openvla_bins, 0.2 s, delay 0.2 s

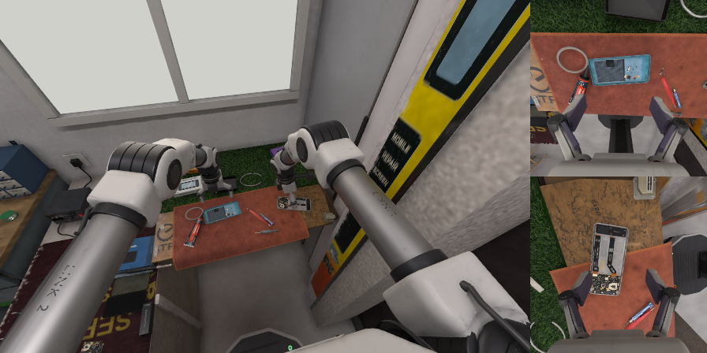R 121 98 909, 27 68 68, 8 69 -72, 84. L -190 85 839, 0 67 74, 97 -17 16, 96. Camera 807, 0 -67 -74

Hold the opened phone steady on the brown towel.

128 135 138 129 134 131 223 128 128 128 128 128 128 255
